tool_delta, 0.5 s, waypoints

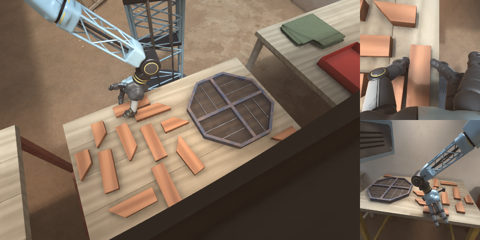R -263 757 486, -53 81 -24, -46 -3 89, 49, tips 0 -37 175, 30 117 163, 0 35 177, -30 117 163. Base. Camera 1586, 1 88 48, 100 -1 0

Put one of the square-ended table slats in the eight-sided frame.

R527501461500500500485t500527492i500485510m500461485r500485510 B500500500
